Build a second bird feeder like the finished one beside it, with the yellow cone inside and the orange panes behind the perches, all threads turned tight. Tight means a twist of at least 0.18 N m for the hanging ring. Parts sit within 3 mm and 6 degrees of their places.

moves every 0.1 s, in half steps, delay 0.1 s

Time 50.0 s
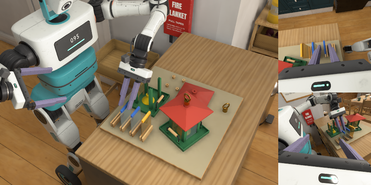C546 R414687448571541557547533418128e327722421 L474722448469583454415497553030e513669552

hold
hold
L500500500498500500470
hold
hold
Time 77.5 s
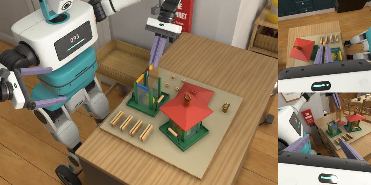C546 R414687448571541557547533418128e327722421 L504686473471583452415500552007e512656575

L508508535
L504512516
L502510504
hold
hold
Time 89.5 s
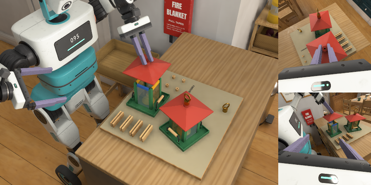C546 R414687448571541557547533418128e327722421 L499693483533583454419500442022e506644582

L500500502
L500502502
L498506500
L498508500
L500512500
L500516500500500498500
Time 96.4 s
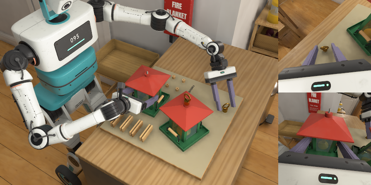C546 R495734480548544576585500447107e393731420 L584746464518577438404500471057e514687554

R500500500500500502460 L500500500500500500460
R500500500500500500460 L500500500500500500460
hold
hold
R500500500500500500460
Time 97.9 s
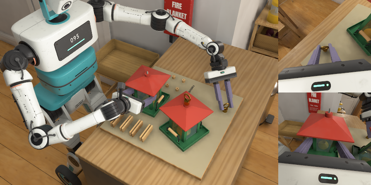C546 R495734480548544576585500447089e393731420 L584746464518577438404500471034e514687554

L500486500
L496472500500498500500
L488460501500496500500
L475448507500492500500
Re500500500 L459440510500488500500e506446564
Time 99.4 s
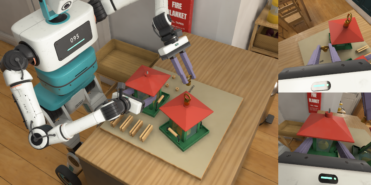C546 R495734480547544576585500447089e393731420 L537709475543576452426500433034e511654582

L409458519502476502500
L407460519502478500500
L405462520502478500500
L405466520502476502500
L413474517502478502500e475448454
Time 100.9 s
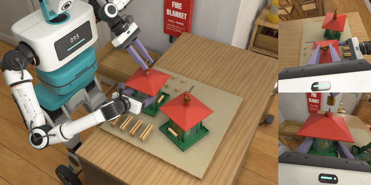C546 R495734480547544576585500447089e393731420 L500698484556577469452500412034e502634567

L500502500498500500500
L500506500
L500508500498500500500
L500510500
L500512500
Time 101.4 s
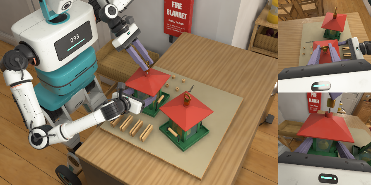C546 R495734480547544576585500447089e393731420 L500699483556576468452499412034e502635567

L500512500
L500510500
L500508500
L500506500
L500504500
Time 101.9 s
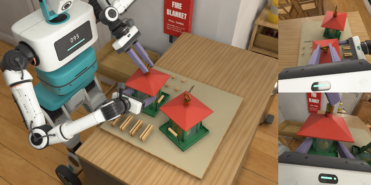C546 R495734480547544576585500447089e393731420 L500702484556576468452499412034e503636566

hold
hold
L500502500500500500516
hold
hold
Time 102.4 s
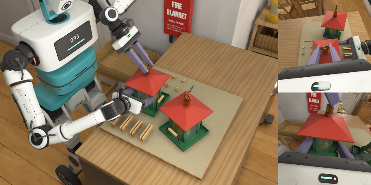C546 R495734480547544576585500447089e393731420 L500702484556576468452499412046e503636566

hold
L500500500500500502500
L500500500503500506500
L500500500505500510500
L498502500510500517500
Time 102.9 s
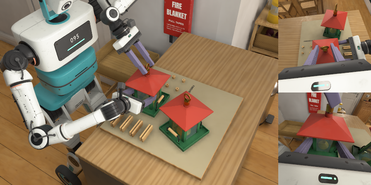C546 R495734480547544576585500447089e393731420 L500702483553579470452499412050e503637567

L498502500512500523500
L498502502515500527500
L498502502517502528500
L496502500517502528500
L494502501515500529500
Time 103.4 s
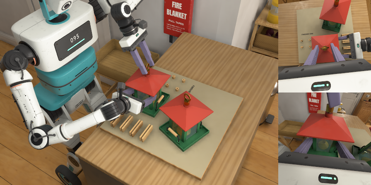C546 R495734480547544576585500447089e393731420 L499703484534592480451499413050e505639566

L496500502515500529500
L496500502515500529500
L496500502517500526500
L496500502515500525500
L498498500512500519500
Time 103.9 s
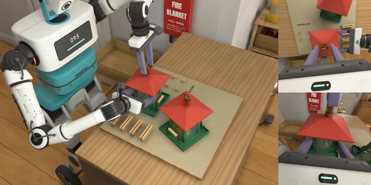C546 R495734480547544576585500447089e393731420 L498703484506600496452499412050e507644560

L500498502507486513500e497498486
L500500500503462506500
L500500500500438500500
L500500500500424500500
L500500500500416500500
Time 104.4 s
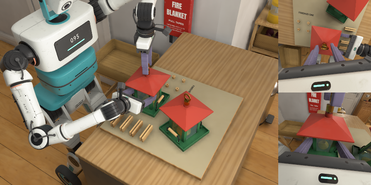C546 R495734480547544576585500447089e393731420 L498703484500600500491500400050e506642559

L500500500500414500500
L500500500500418500500
L500500500500428500500e488478501
L500500500500450500500
hold
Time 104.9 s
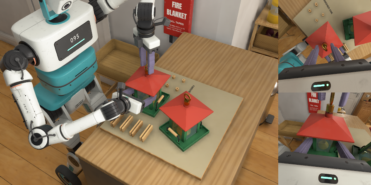C546 R495734480547544576585500447089e393731420 L498703484500600500554500416050e504638559

L500500500500496500500
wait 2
L500500500500500500460
L500500500500500500460
L500500500500500500460
hold
L500500500500500500460
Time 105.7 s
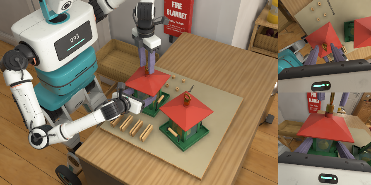C546 R495734480547544576585500447089e393731420 L498703484500600500558500418036e503637559

L500500500500500500475
hold
hold
hold
hold
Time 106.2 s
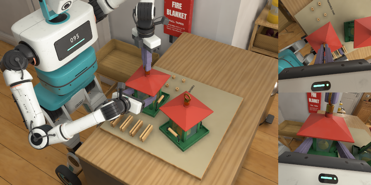C546 R495734480548544576585500447089e393731420 L498703484500600500558500418005e503637559

L500500500500516500500
L500500500500546500500
L500500500500574500500
L500500500500592500500
L500500500500600500500
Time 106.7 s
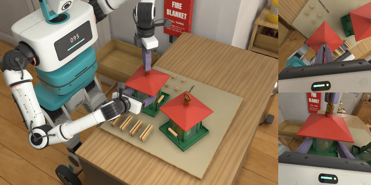C546 R495734480548544576585500447089e393731420 L498703484500600500521500402005e505641559

L500500500500602500500
L500500500500602500500
L500500498498604500500e508516499
L500500498498604500500
L500500498500604500500
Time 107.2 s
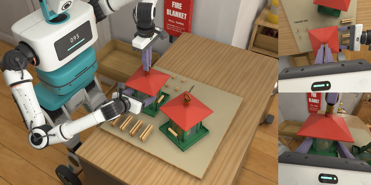C546 R495734480548544576585500447089e393731420 L498703485500600500431500427005e508646558

L500500498498604500500
L500500498498604500500
L500500498500604500500
L500500498498604500500e504512498
L500500498498604500500
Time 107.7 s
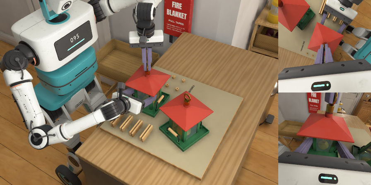C546 R495734480548544576585500447089e393731420 L498703485500600500400500507005e510651557

L500500498500604500500
L498500498500604500500
L498500498498604500500e500496504
L498500500500604502500
L498500500500602500500
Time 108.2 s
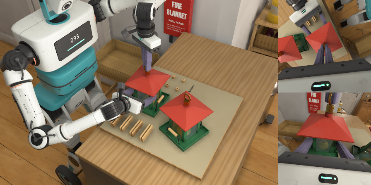C546 R495734480548544576585500447089e393731420 L498703485500600500459500591005e510653556

L498500500500604500500e498496502
L498500500500604502500e496488504
L498500500500604500500
L498500500500604500500e502506498
L500500500500604502500e498496500
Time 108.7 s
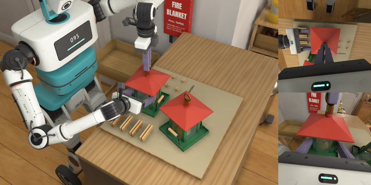C546 R495734480547544576585500447089e393731420 L498703484500600500553500585005e511654556

L498500500500604500500
L500500500500596500500
L500500500500584500500e504512496
L500500500500560500500
L500500500500528500500
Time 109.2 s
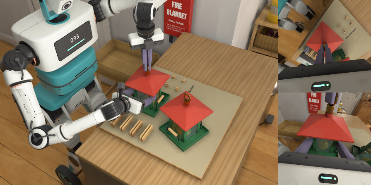C546 R495734480547544576585500447089e393731420 L498703484500600500598500520005e511655556

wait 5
L500502500
hold
hold
L500502500500500500540
hold
hold
hold
hold
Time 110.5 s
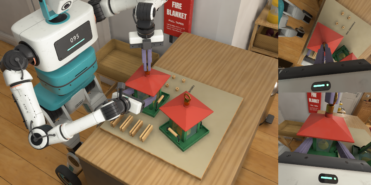C546 R495734480547544576585500447089e393731420 L498703484500600500600500508005e511656556

hold
hold
hold
L500500500500484500500
L500500500500458500500
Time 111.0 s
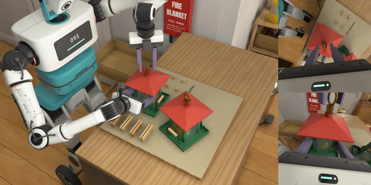C546 R495734480547544576585500447089e393731420 L498703484500600500599500513045e511656556

L500500500500432500500e496486504
L500498500500416500500
L500500500500408500500
L502500500500404502500
L500500500500404502500e493480507
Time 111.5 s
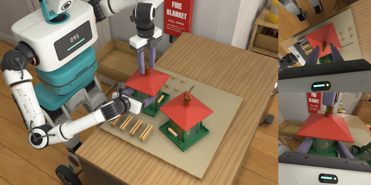C546 R495734480547544576585500447089e393731420 L498703484500600500562500579045e510652556

L500500500500404500500
L500500502500404500500
L500500500500404500500
L500500500500404500500
L500500500500404500500e492480505
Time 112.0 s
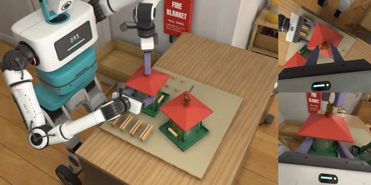C546 R495734480547544576585500447089e393731420 L498703484500600500476500597045e508648558

L500500500500404500500
L500500500500404500500
L500500500500410500500
L500500500500422500500e490482505
L500498500500446500500
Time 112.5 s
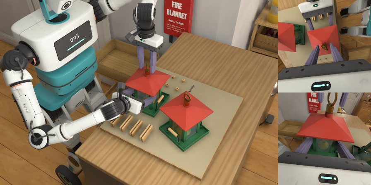C546 R495734480547544576585500447089e393731420 L498703484500600500411500546045e506643559

L500500500500476500500
hold
L500500500500500500500
L500500500500500500460
L500500500500500500460
L500500500500500500460
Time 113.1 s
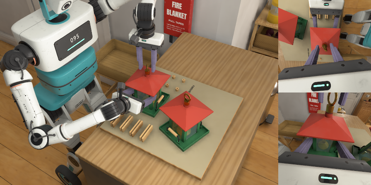C546 R495734480547544576585500447089e393731420 L498703484500600500407500536040e506642559

L500500500500500500460
hold
hold
hold
hold
